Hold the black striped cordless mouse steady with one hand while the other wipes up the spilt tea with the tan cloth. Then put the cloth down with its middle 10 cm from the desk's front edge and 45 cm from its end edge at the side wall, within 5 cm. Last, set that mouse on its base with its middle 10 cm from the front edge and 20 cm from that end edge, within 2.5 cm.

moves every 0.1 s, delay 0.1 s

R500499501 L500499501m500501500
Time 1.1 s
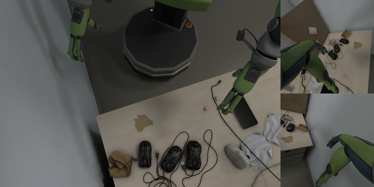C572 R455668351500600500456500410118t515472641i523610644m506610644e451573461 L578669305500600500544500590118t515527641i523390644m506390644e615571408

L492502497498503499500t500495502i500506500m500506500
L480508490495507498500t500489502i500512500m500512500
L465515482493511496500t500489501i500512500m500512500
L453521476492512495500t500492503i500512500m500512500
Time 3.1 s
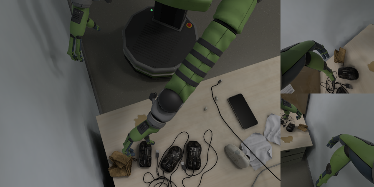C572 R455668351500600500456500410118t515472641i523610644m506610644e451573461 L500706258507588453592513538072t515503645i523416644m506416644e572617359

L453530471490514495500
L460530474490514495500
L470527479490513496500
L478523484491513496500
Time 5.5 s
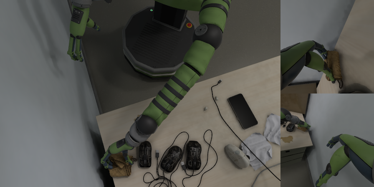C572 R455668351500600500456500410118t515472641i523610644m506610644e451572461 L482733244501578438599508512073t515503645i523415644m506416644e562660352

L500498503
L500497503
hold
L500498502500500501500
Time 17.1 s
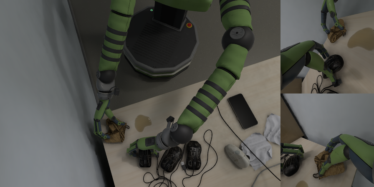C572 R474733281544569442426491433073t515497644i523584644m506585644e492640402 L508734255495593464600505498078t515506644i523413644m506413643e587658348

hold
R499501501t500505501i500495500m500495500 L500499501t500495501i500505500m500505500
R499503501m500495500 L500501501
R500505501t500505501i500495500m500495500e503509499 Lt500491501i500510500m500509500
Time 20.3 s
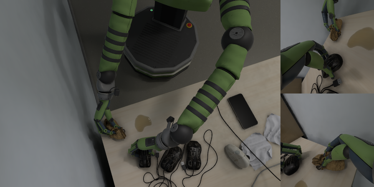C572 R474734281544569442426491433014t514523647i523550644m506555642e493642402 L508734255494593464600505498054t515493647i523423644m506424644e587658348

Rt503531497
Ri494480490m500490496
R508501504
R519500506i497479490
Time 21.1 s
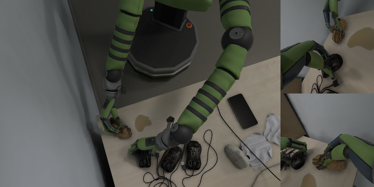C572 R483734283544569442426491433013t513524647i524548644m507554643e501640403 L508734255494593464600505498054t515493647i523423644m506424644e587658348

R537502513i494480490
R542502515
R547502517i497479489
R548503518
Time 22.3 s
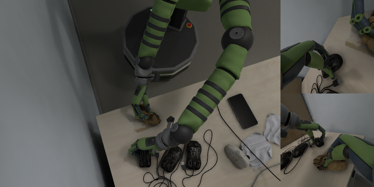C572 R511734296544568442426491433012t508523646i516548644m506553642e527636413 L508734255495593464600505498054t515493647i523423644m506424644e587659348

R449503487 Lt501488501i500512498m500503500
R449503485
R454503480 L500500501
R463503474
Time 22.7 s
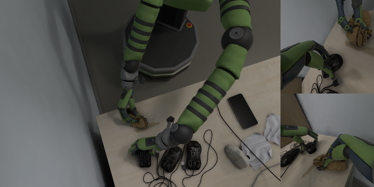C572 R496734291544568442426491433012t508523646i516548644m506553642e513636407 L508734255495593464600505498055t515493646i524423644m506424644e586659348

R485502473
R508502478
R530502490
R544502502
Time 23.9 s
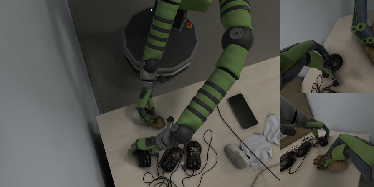C572 R520734296544568442426491433012t508523646i516548644m506553642e533637416 L508734255494593464600505498055t515493646i524423644m506424644e587658348

R466503516 L500501501
R455503502
R450503492
R448503487
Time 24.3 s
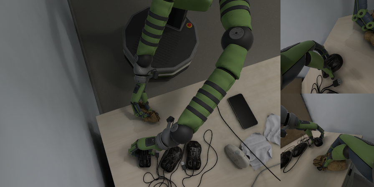C572 R509734298544568442426491433012t508523646i516548644m506552642e524633412 L508734255494593464600505498055t515493646i524423644m506424644e586659348

R448503486
R448502485
R452502481
R458502476
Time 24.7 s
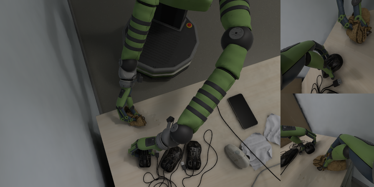C572 R493734293544568442426491433012t508523646i516548644m506552642e509633407 L508734255494593464600505498055t515493646i524423644m506424644e586659348

R474502468
R493502462 Lt502488501
R515502469
R532502483
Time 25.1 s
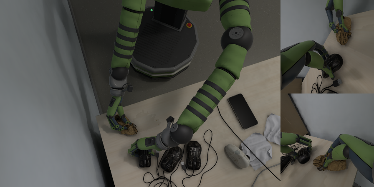C572 R488734282544569442426491433012t508523646i516548644m506552642e500640403 L508734255494593464600505498055t515493646i524423644m506424644e586659348

R544502499 L500500502
R550502509
R551502515
R550502518 L499501502
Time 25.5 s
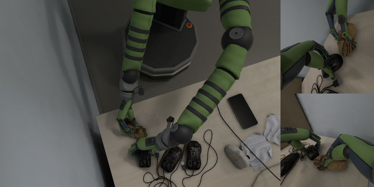C572 R502734282544569442426491433012t508523646i516548644m506553642e512641406 L508734255494593464600505498055t515493646i524423644m506424644e587658348

R550502519
R550503519
R550503518
R550503518
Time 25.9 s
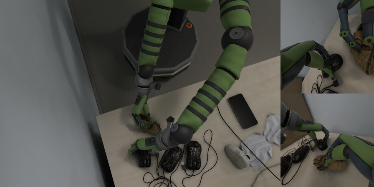C572 R518734288544568442426491433012t508523646i516548644m506553642e526641411 L508734255494593464600505498055t515493646i524423644m506424644e587658348

R546502517 L500501502
R539503515
R528503511
hold
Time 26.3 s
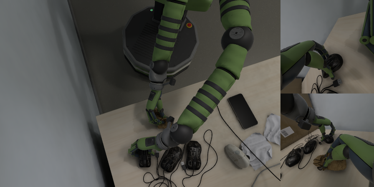C572 R531734292544568442426491433012t508523646i516548644m506553642e537642417 L508734255494593464600505498055t515493646i524423644m506424644e587658348

hold
hold
hold
R511492506501496500500
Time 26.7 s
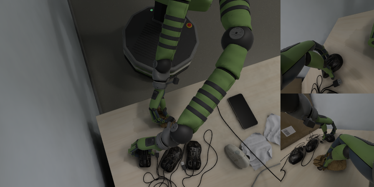C572 R533734292544568442426491433012t508523646i516548644m506553642e538643418 L508734255494593464600505498055t515493646i524423644m506424644e587658348

R520483510501492500500
R533477518500489500500
R541477525500488500500
R547486531500488500500e510475515
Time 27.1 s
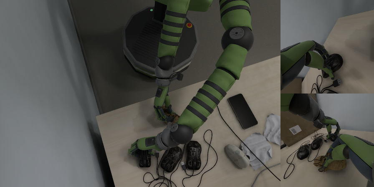C572 R542728297549569447433491426012t509523646i515548644m506552642e538634420 L508734255494593464600505498055t515493646i524423644m506424644e587658348

R548495533500488499500e512484514
R544505530500488499500
R536511524501488499500
R526514515501487500500
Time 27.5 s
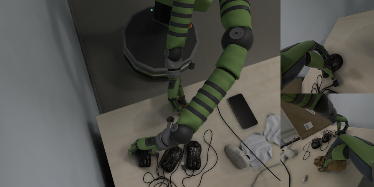C572 R557729307556569454443491418012t510523646i515548644m506552642e542630424 L508734255494593464600505498055t515493646i524423644m506424644e587658348

R517514509501488500500
R509509504500491500500
hold
hold
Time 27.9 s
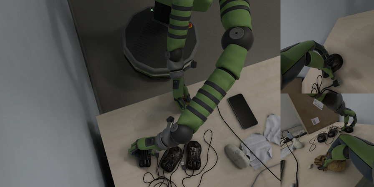C572 R562733310560569460453491412012t510523646i515548644m506552642e538631422 L508734255494593464600505498055t515493646i524423644m506424644e587658348

hold
hold
hold
hold
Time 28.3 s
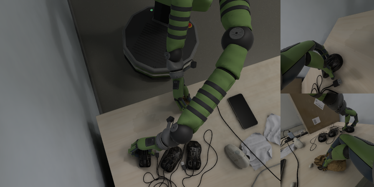C572 R562733310561569460453491412012t510523646i515548644m506552642e538631421 L508734255494593464600505498055t515493646i524423644m506424644e587658348

R500500501 Lt503488502i498512498
hold
hold
R500500501t506529499i503482491m500494498
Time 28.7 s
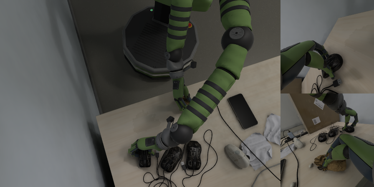C572 R562733310561569460453491412012t510523646i515548644m506552642e538631421 L508734255494593464600505498055t516493646i523423644m506424644e587658348

Rt505512501i505495496m500504500
Rt504494501i507516500m500514501
Rt503487499i503517499m500512500
Rt502485499i503520499m500516501
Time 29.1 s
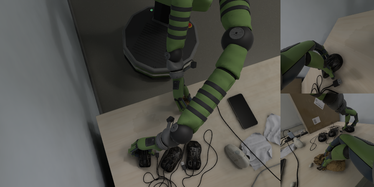C572 R562733310561569460453491412030t514517647i522562644m506563643e538631421 L508734255494593464600505498055t516493646i523423644m506424644e587658348

Rt501489498m500513500
Rt500497500i501505500m500510501
Rt500501500i500499500
R498495502t500494499i500505500m499510500 L500496502
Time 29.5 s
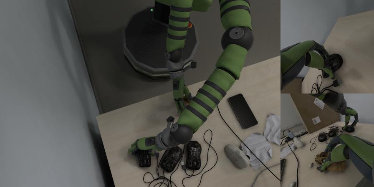C572 R562733310561569461453491412051t515509646i523573644m506576644e538631421 L508734255494593464600505498055t516493646i523423644m506424644e587658348

R496489503t500490498i500510500m499514499 L500489503
R494480507m499512499 L498482513t501488502
R493473512t500495499m500501500 L496478529
R494469522m501494501 L495481546
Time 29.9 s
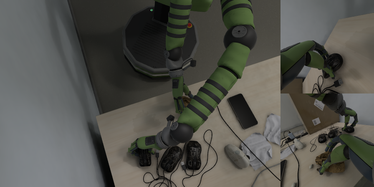C572 R561728311561569460453491412070t515501645i523582644m505589643e537625422 L508730258495593464600505498054t516492647i523423644m506424644e590653348

R497468533e505464522 L496488557
R502471543e512464529 L496494562
R506477550e517468534 L495499565
R509483551m500499500e518474533 L496505559t499489501
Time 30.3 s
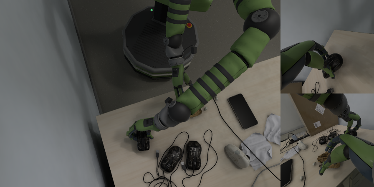C572 R561718323561569460453491412067t515500645i523582644m506583644e540613431 L506727277495593464600505498054t516492647i523423644m506424644e599636351

R510488546e516480530 L496513548
R508492535e512486522 L497517532
R504496520e507493512 L498517517
Re502497504 L499512508
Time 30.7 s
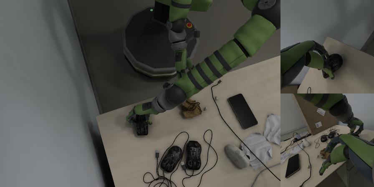C572 R563716336561569460453491412067t515500645i523582644m506582644e545608440 L505732290495593464600505498054t515492647i523423644m506424644e599630353

R500499503 L500507503
hold
hold
Lt501494501i500506499m500502500
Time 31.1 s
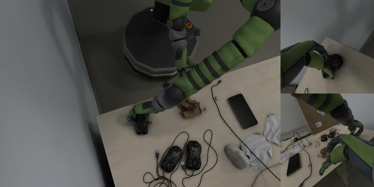C572 R564716336561569460453491412067t515500645i523582644m506582644e545607440 L505734290495593464600505498054t514493646i523423644m506424644e599630353

Lt500499500i500501500m500501500
Lt500501500i500499500m500499500
Lt500501500i500499500m500498500
Lt500502500i500498500m500497500
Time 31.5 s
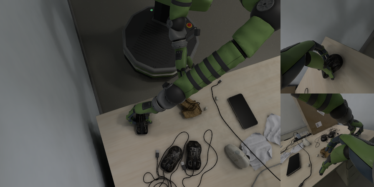C572 R564716336561569461453491412067t515500645i523582644m506582644e545607440 L505734290495593464600505498058t514495646i523421645m506423644e599630353

Lt500502500i500497500m500497500
Lt501508498i500492499m500492499
L499499501t501511497m500492499
Li500496500
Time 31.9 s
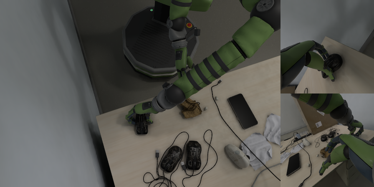C572 R564716336561569461453491412067t515500645i523582644m506582644e545607440 L505734290495593465600505498073t515503644i523414644m506415644e599631353

Lt500503499
L500494501t500504499i500497500m500496500
L500485501t500506499i500494499m500493500
L501471501
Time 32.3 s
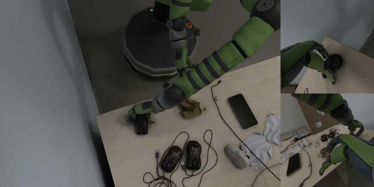C572 R564716336561569461453491412067t515500645i523582644m506582644e545607440 L505733290495593464600505498084t515508643i523410644m506409643e599630353

L502458502i500497500
L506449503
L509446505
L512448506
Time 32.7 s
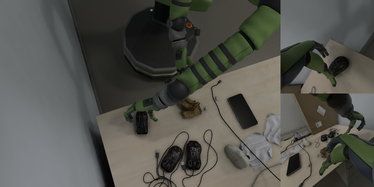C572 R564716336561569461453491412067t515500645i523582644m506582644e545607440 L507718291495593464600505498090t515511643i523407644m506406643e602621357

L513455506
L511467506
L507480504
hold
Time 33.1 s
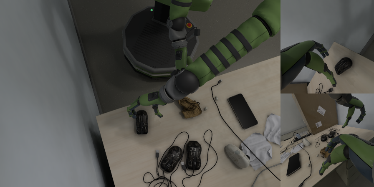C572 R564716336561569461453491412067t515500645i523582644m506582644e545607440 L511706292495593464600505498090t515511643i523407644m506406643e607613361

hold
hold
hold
L500499501
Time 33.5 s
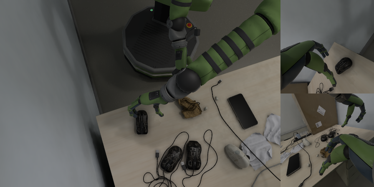C572 R563716336561569461453491412067t515500645i523582644m506582644e545607440 L511705292495593464600505498090t515511643i523407644m506406643e607613361

hold
hold
hold
hold
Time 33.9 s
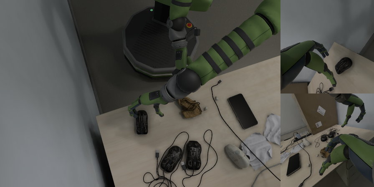C572 R564716336561569461453491412067t515500645i523582644m506582644e545607440 L511705292495593464600505498090t515511643i523407644m506406643e607613361

hold
hold
hold
hold
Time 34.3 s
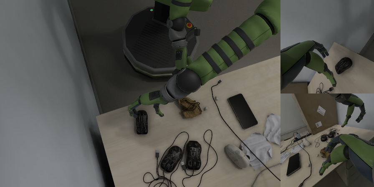C572 R564716336561569461453491412067t515500645i523582644m506582644e545607440 L511705292495593464600505498090t515511643i523407644m506406643e607613361

hold
hold
hold
hold
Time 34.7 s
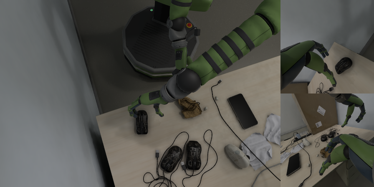C572 R564716336561569461453491412067t515500645i523582644m506582644e545607440 L511705292495593464600505498090t515511643i523407644m506406643e607613361

done
